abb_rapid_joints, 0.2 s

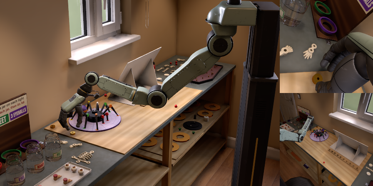R joints 1 39 71 19 -79 -30, 792 65 62, -1 0 -100, 87 50 -1, 35, tips 20 29 149, 31 83 150, 8 83 150, -13 48 80. Torso joints 548. Base. Camera 281 1857 979, 9 -92 -37, -100 -10 1
MoveAbsJ [1.3,38.9,71.4,18.7,-78.6,-29.5], vmax, fine, tool0;
g_MoveTo 34.5;
Set_thumb [19.5,29.4,148.8];
Set_index [31.1,82.8,150.0];
Set_middle [8.4,83.2,149.6];
Set_ring [-13.3,48.5,79.7];
Set_torso [548.3];
Set_base [0.0,0.0,0.0];

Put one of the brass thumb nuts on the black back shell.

MoveAbsJ [1.3,38.6,70.7,18.7,-77.4,-29.9], vmax, fine, tool0;
g_MoveTo 34.7;
Set_thumb [19.5,30.0,148.8];
Set_index [30.6,82.9,149.5];
Set_middle [8.3,83.3,149.6];
Set_ring [-13.3,48.1,80.0];
